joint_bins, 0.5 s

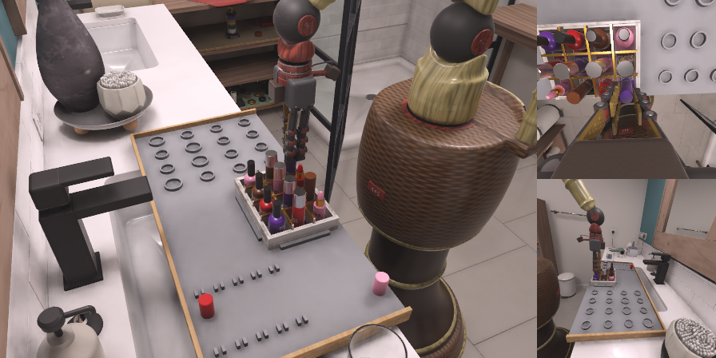R joints 7 -7 38 112 0 37 2, 436 -47 113, 0 0 -100, -15 -99 0, 22. Torso joints 248. Base. Camera 874 585 648, -40 -67 -63, -86 52 0

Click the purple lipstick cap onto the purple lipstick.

128 128 128 128 128 128 128 23 128 128 128 128
